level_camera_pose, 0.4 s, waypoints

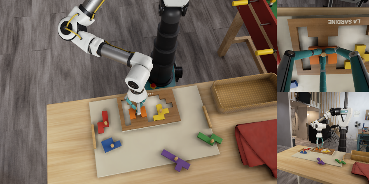R 26 1143 502, 2 100 -1, 94 -2 -35, 8, tips 0 -9 199, 9 6 199, -9 6 199. Base. Camera 1199, 3 89 46, 100 -3 0
R507786376502600499594498465008t500500500i500500500m500500500 B500500500

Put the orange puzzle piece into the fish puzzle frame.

R507788376502600499594498465016t500517494i476485489m524488489
